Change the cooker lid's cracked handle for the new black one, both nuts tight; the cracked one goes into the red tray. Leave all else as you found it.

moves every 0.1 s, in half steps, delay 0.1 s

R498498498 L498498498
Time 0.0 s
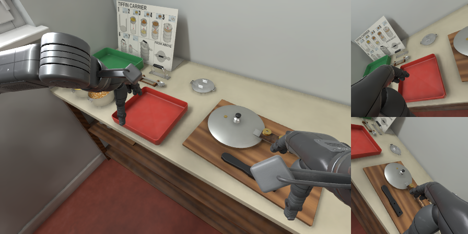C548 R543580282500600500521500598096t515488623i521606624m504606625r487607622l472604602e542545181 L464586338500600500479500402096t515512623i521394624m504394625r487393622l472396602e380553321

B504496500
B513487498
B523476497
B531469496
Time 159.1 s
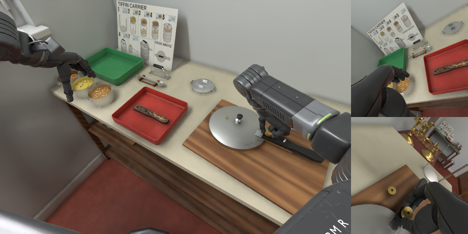C548 R573626339501600500587499451017t515530624i525562625m505562625r490543556l478542551e569567277 L423581357500600500477500403096t515512623i521394624m504394625r487393622l472396602e344561323

R498496498500608500500e451492555
R498498500500570500500
R498496500
hold
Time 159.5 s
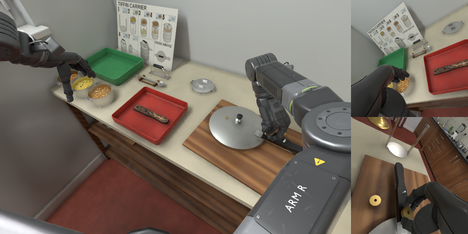C548 R572626340501600499535499406017t515530624i525562625m505562625r490543556l478542551e560563288 L423581357500600500477500403096t515512623i521394624m504394625r487393622l472396602e344561323

hold
hold
R498498498502496500500t502510497i498494498m500495498
R498496498502492500500t500499500i500499500m500499500
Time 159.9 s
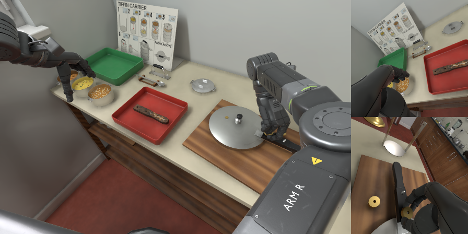C548 R572626340501600500534499406017t515530624i525562625m505562625r490543556l478542551e560564288 L423581357500600500477500403096t515512623i521394624m504394625r487393622l472396602e344561322

R498496498500490500500i500501500m500501500
R498496498500484500500t500499500i500501500m500502500
R498494500500450500500t500499500i500502500m500502500e510480481
R500492498500412500500t500498500i500502500m500502500
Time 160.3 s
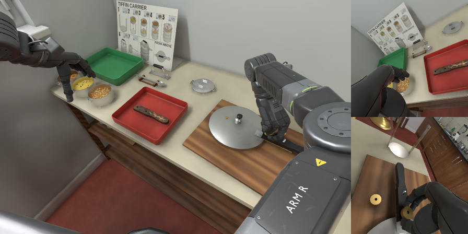C548 R572626340501600500544500410022t515528624i525565626m505564626r490543556l478542551e561563287 L423581357500600500477500403096t515512623i521394624m504394625r487393622l472396602e344561322

R500490498500390500500t500493500i500508499m500508499r500499504l500500502e533464446
R500490496498384500500t500494500i499507499m501509499l500499503e538472434
R498492498498384500500t500496500m501505499r500498507l501498506e543482423
R498498498500384500500i499501500m501501500e552512414
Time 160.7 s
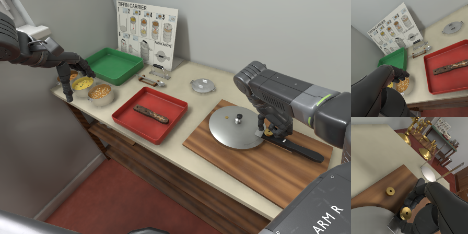C548 R572625340501600500594499465035t515522624i524572625m506573625r490542559l478541553e567556277 L423581357500600500477500403096t515512623i521394624m504394625r487393622l472396602e344561322

R500498498500386500500r500500503l500500503
R500498496500384500500r500500502l500500502e552542396
R500498498500384500500r500500502l500500502
R500498498500386500500
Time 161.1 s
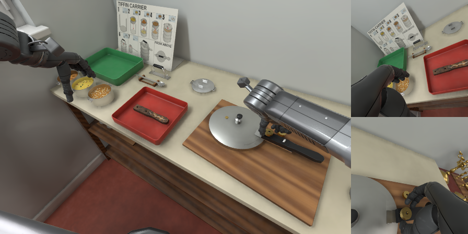C548 R572625339501600499590500544035t515522624i524572625m506572625r490541564l478540558e577560258 L423581357500600500477500403096t515512623i521394624m504394625r487393622l472396602e344561322

R500496500500392500500r500500502
R500496498500400502500r500499501
R502498498502406502500
R502498498502414502500l500499501
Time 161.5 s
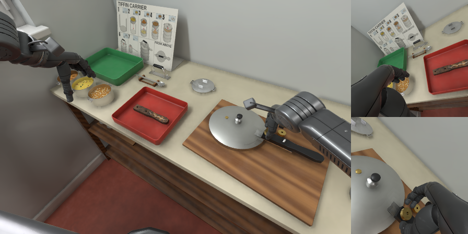C548 R572625339501600499536501593035t515522624i524572625m506572625r490540566l479540559e582568242 L423581357500600500477500403096t515512623i521394624m504394625r487393622l472396602e344561323

R502498500500418502500
R500496500500420502500
R500496500500418500500
R500496500500416500500e497514532
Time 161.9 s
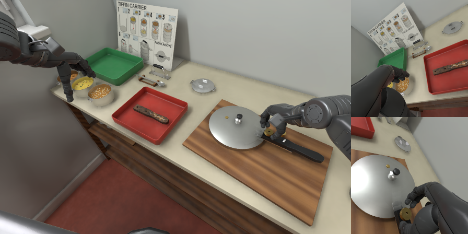C548 R572625340500600500480501598035t515522624i524572625m506572625r490540566l478539560e583571239 L424581357500600500477500403096t515512623i521394624m504394625r487393622l472396602e344561323

R500498500500408500500e495526551
R498500498500396500500
R498500498500388500500
R498502498500384500500
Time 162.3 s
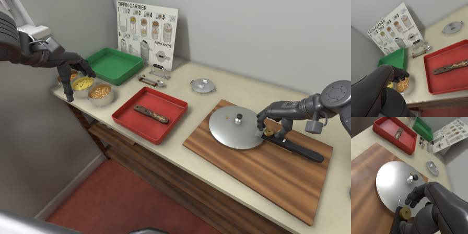C548 R573625340501600500424501565035t515522624i524572625m506572625r490540566l478539560e582575248 L424581357500600500478500403096t515512623i521394624m504394625r487393622l472396602e344562323

R498504498500382500500e454498623
R496504498498386500500
R496500498498420498500
R498502498498462498500
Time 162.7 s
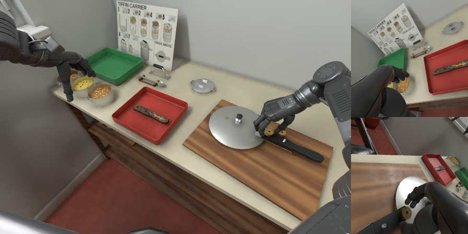C548 R572626340499600501400500492035t515522624i524572625m506572625r490540566l478539560e574575271 L424581357500600500477500403096t515512623i521394624m504394625r487393622l472396602e344561322

hold
hold
hold
R498498498500504498500t500503500i500496500m500496500
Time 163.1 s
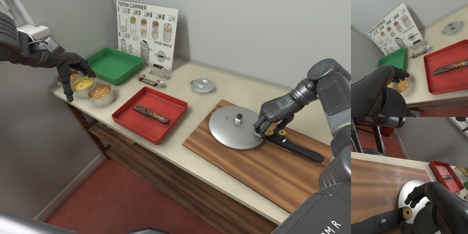C548 R572626340500600500401500483035t515522624i524572625m506572625r490540566l478539560e571576276 L423581357500600500477500403096t515512623i521394624m504394625r487393622l472396602e344561322

R500498496500508498500t500504500m500495500
R499498494500510498500i500496500m500495500
R502496496500512500500t500503500i500496500m500495500
R500496496500510500500t500503500i500496500m500495500e505494491
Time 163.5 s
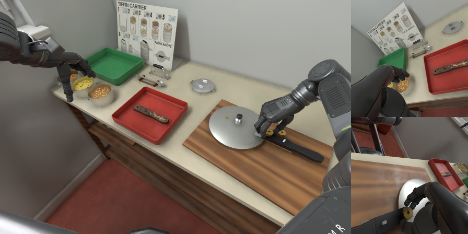C548 R572626339501600500401501488027t515525624i524568625m506567625r490540566l478539560e572576274 L423581357500600500477500403096t515512623i521394624m504394625r487393622l472396602e344561322

R500498498500510500500i500496500m500495500e505496491
R498498498500510500500t500503500i500496500m500501500e505496491
R500498498500518500500t500503500i500496500m500501499
R500498498502550500500t500502500i500499500m500497499
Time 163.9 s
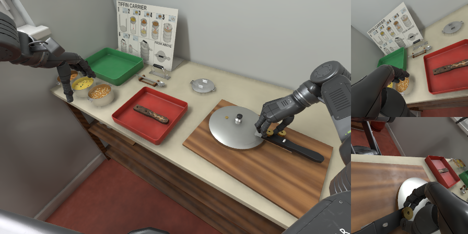C548 R572626339501600500400501496022t515528624i524563625m506565626r490540566l478539560e573575272 L423581357500600500478500403096t515512623i521394624m504394625r487393622l472396602e344561323

R500498498502588500500t501509498i499496499m499491498r500501498l501501498
R500498498502608500500t502515496i498493497m499490497r500500497e539494390
R500496498502614500500t502516495i498491497m499490496l501501497
R498496498502608500500t502517495i499491497m500490496r500500497l501500497
